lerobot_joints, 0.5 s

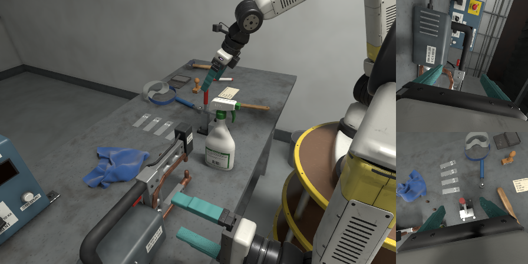R joints -43 21 -22 103 -18 37 35, 635 25 235, 46 0 -89, 0 -100 -1, 99. L joints 65 31 -11 126 107 89 105, 455 543 187, 100 0 0, 0 0 100, 110. Camera 286 767 612, 39 -70 -60, -88 -47 -2
{"right_j1.pos": -43.3, "right_j2.pos": 20.6, "right_j3.pos": -21.6, "right_j4.pos": 103.1, "right_j5.pos": -18.2, "right_j6.pos": 36.8, "right_j7.pos": 34.9, "right_grip.pos": 90, "left_j1.pos": 64.9, "left_j2.pos": 30.7, "left_j3.pos": -10.9, "left_j4.pos": 126.2, "left_j5.pos": 106.5, "left_j6.pos": 88.7, "left_j7.pos": 104.7, "left_grip.pos": 100}

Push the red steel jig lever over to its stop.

{"right_j1.pos": -45.2, "right_j2.pos": 16.9, "right_j3.pos": -21.3, "right_j4.pos": 99.9, "right_j5.pos": -18.9, "right_j6.pos": 44.7, "right_j7.pos": 34.9, "right_grip.pos": 100, "left_j1.pos": 64.9, "left_j2.pos": 30.7, "left_j3.pos": -10.9, "left_j4.pos": 126.2, "left_j5.pos": 106.6, "left_j6.pos": 88.7, "left_j7.pos": 104.7, "left_grip.pos": 100}
